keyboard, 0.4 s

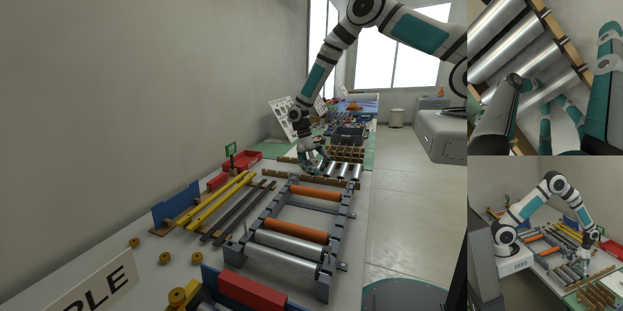R 323 394 918, 24 94 -25, -81 34 48, 32, tips 0 -23 146, 109 -35 132, 13 20 146, -14 20 146, -110 -36 131. Base. Camera 421, -2 31 95, 100 8 0

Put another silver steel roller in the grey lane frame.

> r3 x18 thumb 0 7 -5 index -6 2 5 middle -3 -5 -3 ring 2 -5 -3 little 5 2 4
